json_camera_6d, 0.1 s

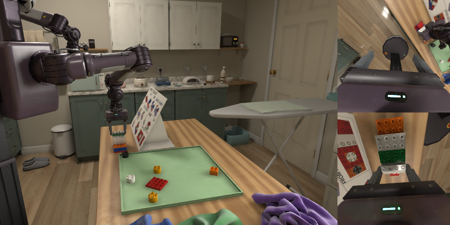R -276 107 1239, 1 96 26, -96 8 -25, 63. L -487 -193 1201, 1 96 26, 87 12 -48, 110. Base. Camera 497, -1 -96 -27
{"right": {"position": [-0.276, 0.107, 1.239], "rotation": [0.265, 0.253, -0.931, -0.964, 0.080, -0.253], "gripper": 0.063}, "left": {"position": [-0.487, -0.193, 1.201], "rotation": [0.495, -0.234, 0.837, 0.869, 0.125, -0.479], "gripper": 0.110}, "base": [0.000, 0.000, 0.000]}

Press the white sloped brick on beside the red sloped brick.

{"right": {"position": [-0.276, 0.107, 1.238], "rotation": [0.267, 0.252, -0.930, -0.964, 0.081, -0.254], "gripper": 0.054}, "left": {"position": [-0.487, -0.194, 1.201], "rotation": [0.495, -0.235, 0.837, 0.869, 0.125, -0.478], "gripper": 0.110}, "base": [0.000, 0.000, 0.000]}
